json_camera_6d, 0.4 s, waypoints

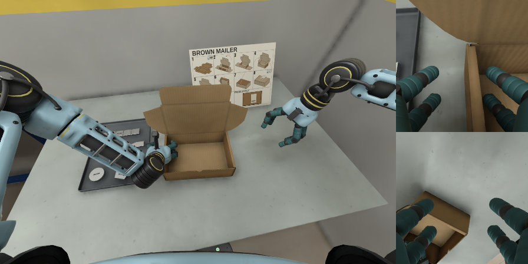R 262 0 513, -26 57 78, 55 75 -37, 62, tips 19 -39 131, 19 39 131, -19 39 131, -19 -40 131. L -139 62 635, -1 -21 98, 100 -3 1, 52, tips 19 34 131, 19 -34 131, -19 -34 131, -19 34 131. Base. Head 0 52. Camera 1434, 0 -61 -79
{"right": {"position": [0.262, 0.000, 0.513], "rotation": [0.793, -0.333, 0.510, 0.550, 0.750, -0.367], "gripper": 0.062, "thumb": [0.019, -0.039, 0.131], "index": [0.019, 0.039, 0.131], "middle": [-0.019, 0.039, 0.131], "ring": [-0.019, -0.040, 0.131]}, "left": {"position": [-0.139, 0.062, 0.635], "rotation": [-0.024, -0.977, -0.212, 1.000, -0.026, 0.006], "gripper": 0.052, "thumb": [0.019, 0.034, 0.131], "index": [0.019, -0.034, 0.131], "middle": [-0.019, -0.034, 0.131], "ring": [-0.019, 0.034, 0.131]}, "base": [0.000, 0.000, 0.000], "head": [-0.001, 0.909]}

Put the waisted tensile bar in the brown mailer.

{"right": {"position": [0.261, 0.000, 0.513], "rotation": [0.793, -0.333, 0.510, 0.550, 0.751, -0.366], "gripper": 0.062, "thumb": [0.019, -0.039, 0.131], "index": [0.019, 0.038, 0.131], "middle": [-0.019, 0.040, 0.131], "ring": [-0.019, -0.040, 0.131]}, "left": {"position": [-0.138, 0.045, 0.551], "rotation": [-0.106, -0.994, 0.015, 0.992, -0.105, 0.066], "gripper": 0.051, "thumb": [0.019, 0.034, 0.131], "index": [0.019, -0.034, 0.130], "middle": [-0.019, -0.034, 0.131], "ring": [-0.019, 0.034, 0.131]}, "base": [0.000, 0.000, 0.000], "head": [-0.001, 0.909]}
